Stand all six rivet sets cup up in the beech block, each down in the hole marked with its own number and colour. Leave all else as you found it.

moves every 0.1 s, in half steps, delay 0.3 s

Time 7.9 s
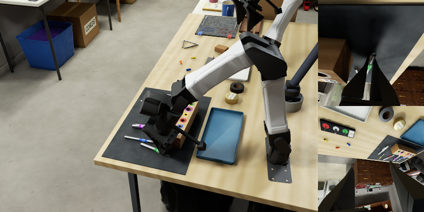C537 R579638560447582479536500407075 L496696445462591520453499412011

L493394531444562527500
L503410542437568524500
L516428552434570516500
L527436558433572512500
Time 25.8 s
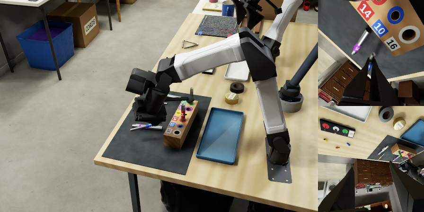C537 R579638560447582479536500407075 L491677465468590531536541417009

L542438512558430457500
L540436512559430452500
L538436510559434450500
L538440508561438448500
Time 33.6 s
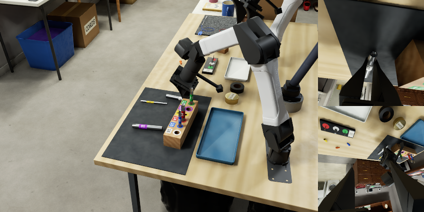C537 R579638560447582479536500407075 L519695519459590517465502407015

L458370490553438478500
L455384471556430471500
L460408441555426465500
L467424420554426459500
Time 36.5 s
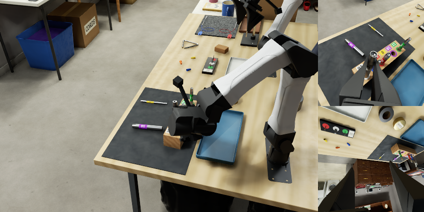C537 R579638560447582479536500407075 L507663460467557575591498541015

L499500506502502500500
L500500514506502499500
L503502506512502502500
L505504491519500507500
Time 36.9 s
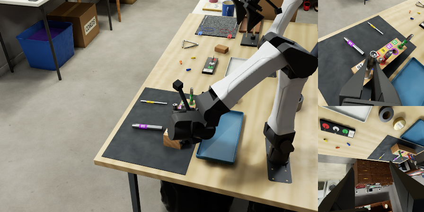C537 R579638560447582479536500407075 L507665460468557575591498541015

L508504489522502509500
L508502489522500509500
L505510491515500508500
L503522495511500506500
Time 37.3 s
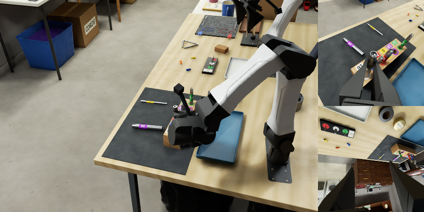C537 R579638560447582479536500407075 L507667459466551579591498540015

L500530500
L500528500
L498512500
hold
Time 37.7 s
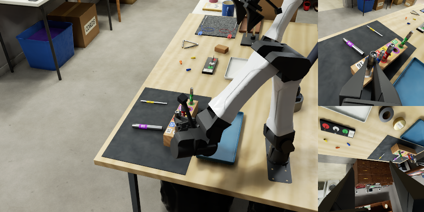C537 R579638560447582479536500407075 L508673458465545582592499540015

L500496500
hold
L500498500504500501510
L500498500504500501508
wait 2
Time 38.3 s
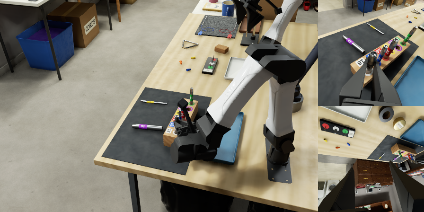C537 R579638560447582479536500407075 L508675458464545582591499540015

L502496500
L506480489496502503500
L509458480487508508500
L505432491472526527500
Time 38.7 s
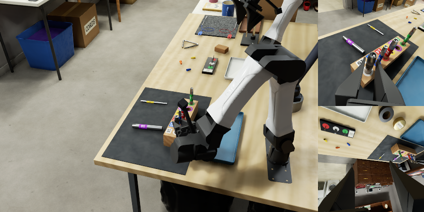C537 R579638560447582479536500407075 L508674458464544582591499540023

L500422512456544543500
L489440530447556549500
L478468542441564548511
L463498546438568544500
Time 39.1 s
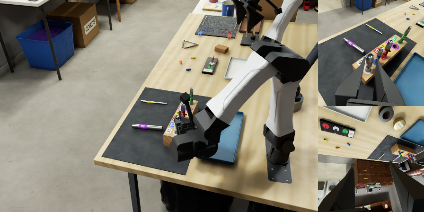C537 R579638560447582479536500407075 L509666457469551580595514528023

L448524545436568542500
L442546543437570538500
L442556542439570536500
L441560538439572536500
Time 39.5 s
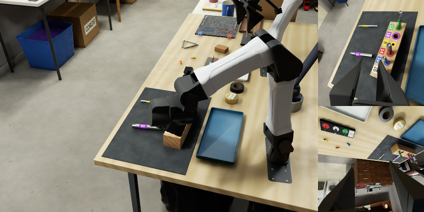C537 R579638560447582479536500407075 L503661464480573566585546475034

L440558532439574536500
L440556530437574536500
L442556527439572536500
L447556526446564529500
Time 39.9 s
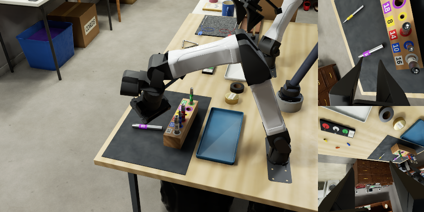C537 R579638560447582479536500407075 L490671472483591539547542422034

L453554524455552523500
L468548517470534517500
L483540511483520509500
L493526505492510503500
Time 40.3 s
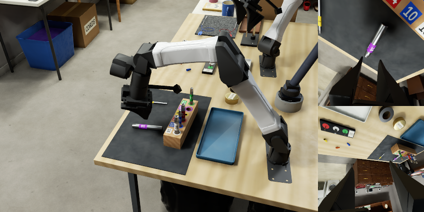C537 R579638560447582479536500407075 L479682477473596511498511401034

hold
hold
hold
L502510500
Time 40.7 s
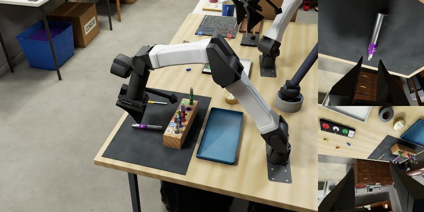C537 R579638560447582479536500407075 L475687479468595505485500401034

hold
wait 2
L498526500
L496544499500500500500
L496552499
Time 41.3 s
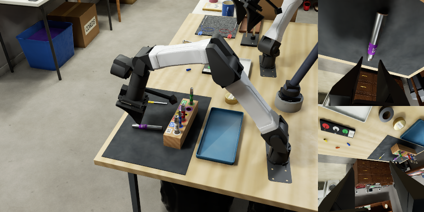C537 R579638560447582479536500407075 L476688479468595505485500401034

L496548503500500498500
L496532503
hold
L500510500500500500466
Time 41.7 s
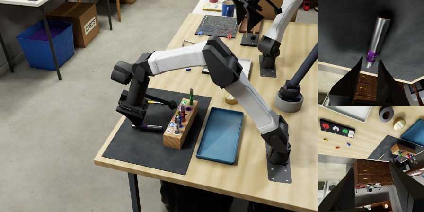C537 R579638560447582479536500407075 L475696479468595505486500401034

hold
hold
hold
L502512500
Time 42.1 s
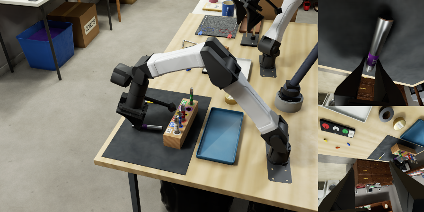C537 R579638560447582479536500407075 L474696479468595505486500401017

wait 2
L500480502500498502500
L501454506501492504500
L509442521503460504500
L519442542505428505500
L537452555505408507500
L555468556505400507500
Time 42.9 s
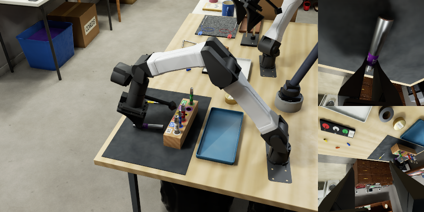C537 R579638560447582479536500407075 L476693480469595500496499400017

L563482551505398505500
L562494545505404505500
L550504533503424506500
L540512520503444506500
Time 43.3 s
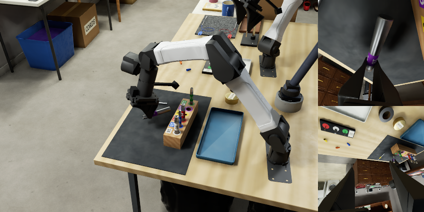C537 R579638560447582479536500407075 L487690490474595482559501419017

L522514511503468504500
L511510506503486504500
L499498506
hold
